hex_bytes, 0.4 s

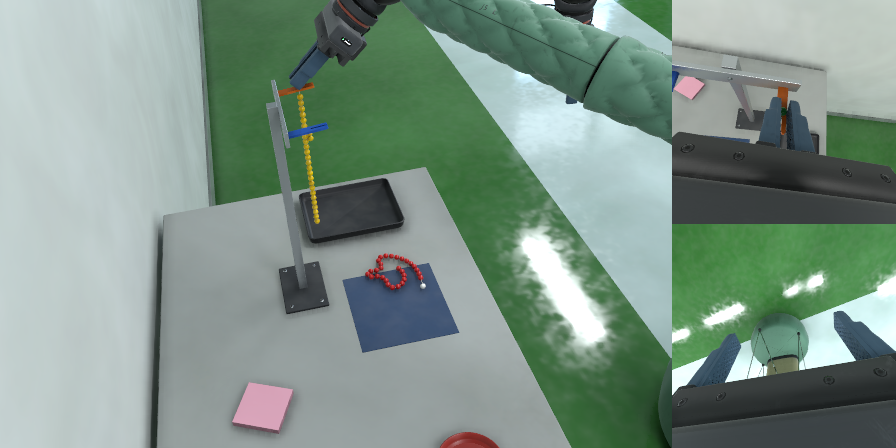R 395 662 1189, 0 100 0, 0 0 100, 110. L -104 484 952, -71 70 -8, -11 0 99, 9. Camera 879, -6 64 77, 100 9 0

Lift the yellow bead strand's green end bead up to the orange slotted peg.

800800800800800800000800800800800800800F2C
